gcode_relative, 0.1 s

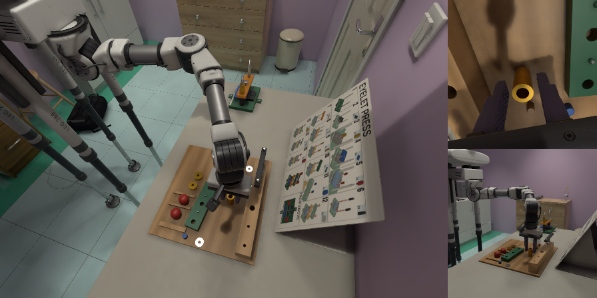R 780 -250 46, 0 0 -100, -100 2 0, 34. Base. Camera 852 -489 639, -19 56 -81, 97 26 -5

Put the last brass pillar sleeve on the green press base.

G91 G1 X0.0 Y0.0 Z0.0 A0.0 B0.0 C0.0 S0.2
